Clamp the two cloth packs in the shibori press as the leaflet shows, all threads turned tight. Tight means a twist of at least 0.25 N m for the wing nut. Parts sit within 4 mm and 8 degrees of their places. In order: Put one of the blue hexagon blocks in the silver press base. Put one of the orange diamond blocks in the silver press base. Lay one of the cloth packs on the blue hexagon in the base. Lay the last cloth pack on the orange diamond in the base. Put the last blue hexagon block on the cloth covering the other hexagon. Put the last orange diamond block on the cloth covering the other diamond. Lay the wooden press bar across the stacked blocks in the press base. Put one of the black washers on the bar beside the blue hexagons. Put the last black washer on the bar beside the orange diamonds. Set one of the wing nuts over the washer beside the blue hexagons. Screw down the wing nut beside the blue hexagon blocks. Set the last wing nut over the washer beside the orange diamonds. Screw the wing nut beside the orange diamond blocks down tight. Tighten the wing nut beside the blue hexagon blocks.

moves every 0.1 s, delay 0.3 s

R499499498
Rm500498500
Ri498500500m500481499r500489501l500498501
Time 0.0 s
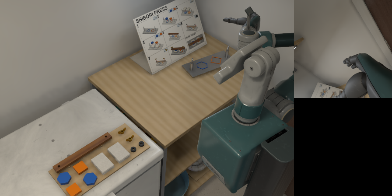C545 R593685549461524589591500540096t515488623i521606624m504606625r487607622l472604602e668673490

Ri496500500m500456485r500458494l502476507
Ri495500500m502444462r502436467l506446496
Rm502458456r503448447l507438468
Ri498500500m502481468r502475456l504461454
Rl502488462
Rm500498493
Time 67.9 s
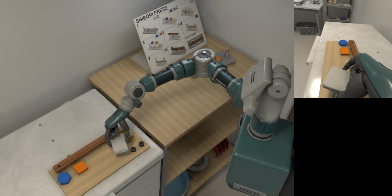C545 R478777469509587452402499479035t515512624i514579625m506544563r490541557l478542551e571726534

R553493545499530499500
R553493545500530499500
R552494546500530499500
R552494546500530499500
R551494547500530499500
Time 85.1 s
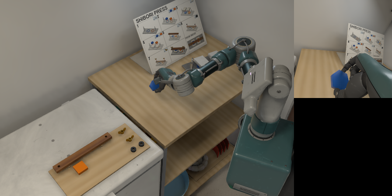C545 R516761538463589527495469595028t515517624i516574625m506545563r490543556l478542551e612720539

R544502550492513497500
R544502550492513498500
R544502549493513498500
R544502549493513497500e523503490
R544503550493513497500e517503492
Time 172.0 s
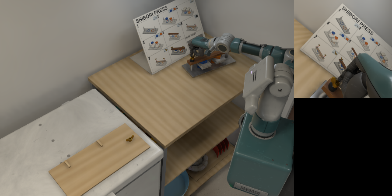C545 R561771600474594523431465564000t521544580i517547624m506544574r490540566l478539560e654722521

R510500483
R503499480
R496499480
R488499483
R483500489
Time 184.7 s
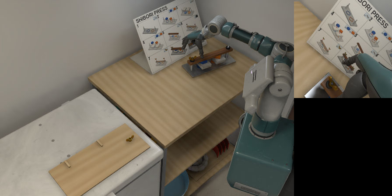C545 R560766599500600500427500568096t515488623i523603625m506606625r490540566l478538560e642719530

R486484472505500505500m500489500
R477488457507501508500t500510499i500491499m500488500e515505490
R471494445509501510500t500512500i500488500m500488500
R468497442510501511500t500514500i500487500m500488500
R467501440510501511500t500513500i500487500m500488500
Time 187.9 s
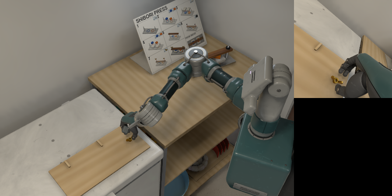C545 R484783479500600500434500575028t515525624i524568625m506568625r490540566l478539560e552721524

hold
R499505499
R499511500501501500500
R499515500e499504500
R500514500
R500511500
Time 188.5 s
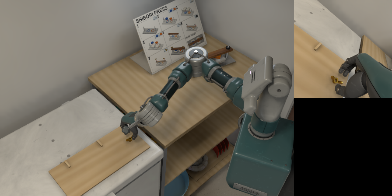C545 R484784479500600500434500575028t515525624i524568625m506568625r490540566l478539560e552723524

R501507499
R501504498
hold
hold
hold
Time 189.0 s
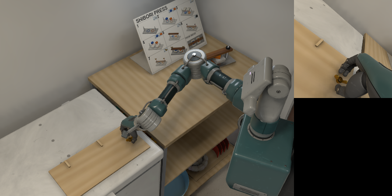C545 R483790480500600500435500576028t515525624i524568625m506568625r490540566l478539560e552725524

hold
Rt500505500i500495500m500495500
hold
Rt500506500i500495500m500494500
Rt500505500i500495500m500494500
Rt500505500i500495500m500494500
Rt500506500i500495500m500494500
Rt500506500i500494500m500494500
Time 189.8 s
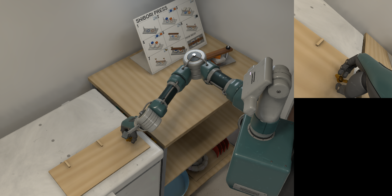C545 R484790479500600500435500576018t515530625i524563625m506563626r490540566l478539560e552725524

Rt500502500i500494500m500499500
Rt500505498i499498499m500498498
Rt501510496i499497498m500496497r500500498l501500498
R501501499t501515495i499496498m499493497r500500497
Rt501515495i499494497l501500497
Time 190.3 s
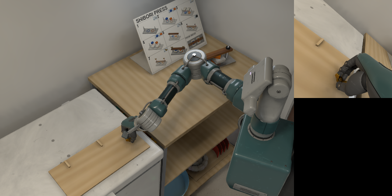C545 R483790479500600500435500576009t515533625i524557626m506557626r490540566l478539560e552725524

Rr500500497l501500497
Rt501513496r500500497
Ri498493498l501500498
Rr500500497l500500498
hold
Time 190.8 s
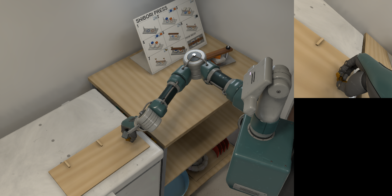C545 R484790479500600500435500576007t515535624i524558625m506556625r490540563l479539556e552725524

R501494500r500501497l500500498
R502482501500500501500
R509473511502500502500t500513496r500501498l500501498
R521470527505501503500
R531474541508502505500e542485525
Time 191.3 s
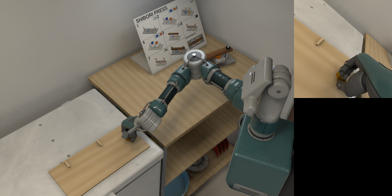C545 R484789480500600500435500576007t515535624i524558625m506556625r490541559l479539553e553723524

R536478548509502506500r500501499l500501499e552486526
R537483550510501506500e557490523
R538485551510501505500e563495520
R538485551510502505500r499501499l500501499e567498516
R538486551510502506500
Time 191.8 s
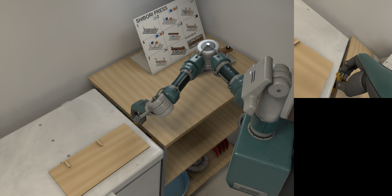C545 R496776498492599511437487576007t515535624i524558625m506556625r490542557l478541552e575717536

R538487551510501506500
R538487551510501506500
R538487551509502505500
R539487551508502505500
R540489551506502504500
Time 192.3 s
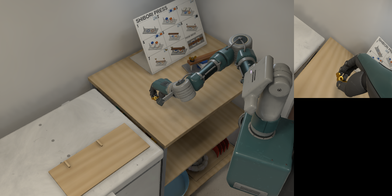C545 R516769526483594528441467574007t515535624i524558625m506556625r490543556l478542551e612718539

R542490550505501503500e567508471
R543491549503501502500e559509469
R545493548500502501500e551508468
R546494548498502499500t499512496e544505469
R546495547496501498500e535503472
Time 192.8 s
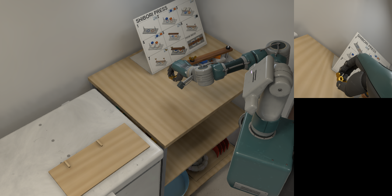C545 R536763553478589539445455571007t515535624i524558625m506556625r490543556l478542551e646721527

R547497546495501498500
R548498545493502497500
R549498545491502495500
R549499544491502495500
R549500544491501495500e501491498
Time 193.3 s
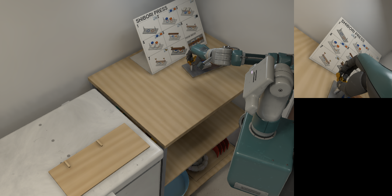C545 R560761578481592534446461575007t514535624i524558625m506556626r490543556l478542551e663721514

R549500544490501495500e495496504
R548500544490501495500e490499510
R548502544490501494500e485500514
R547503543491501494500e480505519
R545505541491502494500
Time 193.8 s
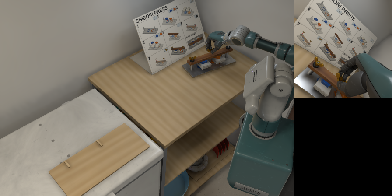C545 R587761601490598517446480582007t514535624i524558625m506556626r490543556l478542551e663716514

R537508532493502496500
R524513520496501497500
R513512510498501498500
hold
hold
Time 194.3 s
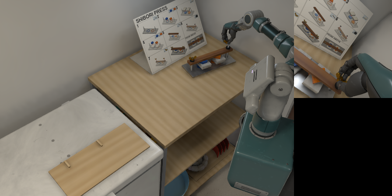C545 R609765621498600501447498585007t514535624i524558625m506556626r490543556l478542551e653718523

R500499498
hold
R500502498
R499506497
R498507497
